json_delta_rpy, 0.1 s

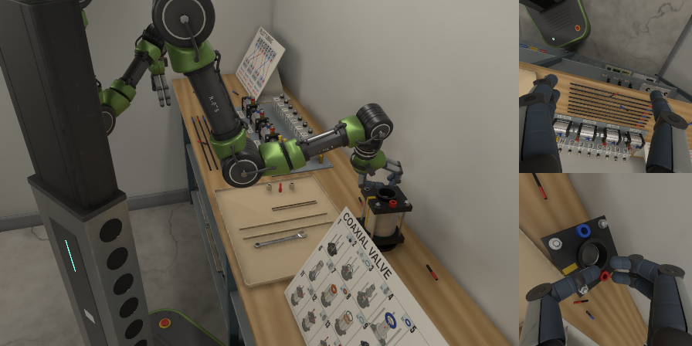R 502 -545 1072, 49 -38 -78, 39 -71 59, 12, tips 0 -15 130, 12 14 131, -12 15 131. L 414 320 1136, 0 0 -100, 42 91 0, 126, tips 0 75 145, 12 -74 147, -12 -74 147. Base. Camera -518 -900 1780, 65 52 -55, 63 -78 1

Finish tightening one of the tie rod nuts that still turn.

{"right": {"position": {"x": -5.3, "y": -0.8, "z": -2.6}, "rotation": {"roll": 4.8, "pitch": -0.2, "yaw": -6.6}}}
